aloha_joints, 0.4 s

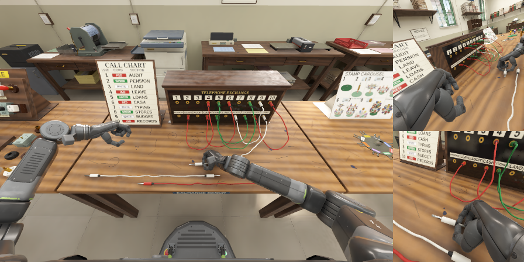R joints 33 39 -65 113 22 -50 77, 410 -33 7, -4 50 -86, 100 8 0, 0, tips 18 37 106, 19 54 107, 7 44 68, -10 41 61, -21 40 55. L joints 16 53 -3 93 104 -68 -31, 455 313 152, 1 -52 -85, -76 55 -34, 7, tips 18 -31 106, 18 -63 108, 6 -43 74, -10 -40 66, -21 -39 59. Torso joints 320. Base. Head 0 46. Camera 83 1 611, 68 0 -73, 0 -100 0
[0.280, 0.925, -0.044, 1.619, 1.820, -1.179, -0.549, 0.08, 0.018, -0.031, 0.106, 0.018, -0.063, 0.108, 0.006, -0.043, 0.074, -0.010, -0.040, 0.066, -0.021, -0.039, 0.059, 0.580, 0.684, -1.132, 1.964, 0.378, -0.865, 1.352, 0.00, 0.018, 0.037, 0.106, 0.019, 0.054, 0.107, 0.007, 0.044, 0.068, -0.010, 0.041, 0.061, -0.021, 0.040, 0.055, 0.320, 0.000, 0.000, 0.000, 0.001, 0.800]

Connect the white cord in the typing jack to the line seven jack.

[0.280, 0.925, -0.044, 1.619, 1.820, -1.179, -0.549, 0.08, 0.017, -0.031, 0.106, 0.017, -0.063, 0.108, 0.006, -0.043, 0.074, -0.010, -0.040, 0.065, -0.022, -0.039, 0.059, 0.622, 0.700, -1.108, 2.032, 0.435, -0.939, 1.348, 0.00, 0.018, 0.041, 0.104, 0.020, 0.050, 0.106, 0.007, 0.044, 0.064, -0.011, 0.042, 0.057, -0.021, 0.040, 0.053, 0.320, 0.000, 0.000, 0.000, 0.002, 0.800]
